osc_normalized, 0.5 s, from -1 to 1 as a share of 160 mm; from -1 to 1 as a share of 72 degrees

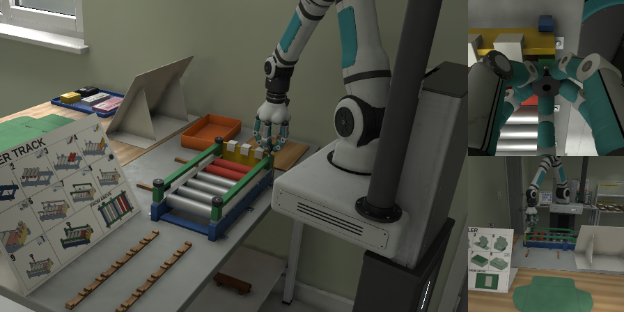R 418 -209 135, 0 0 -100, -71 71 0, 21, tips 0 -17 144, 17 -5 146, 12 15 146, -12 16 146, -18 -6 145. Base. Camera -289 1046 756, 51 -75 -42, -81 -58 7

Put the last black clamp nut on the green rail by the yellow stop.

[0.002, 0.000, -0.085, 0.000, 0.000, 0.000, 0.77, 0.000, -0.005, 0.006, 0.000, 0.000, 0.000, -0.009, 0.002, -0.006, 0.000, -0.004, -0.006, 0.000, 0.007, 0.000, 0.000, 0.000, 0.000]
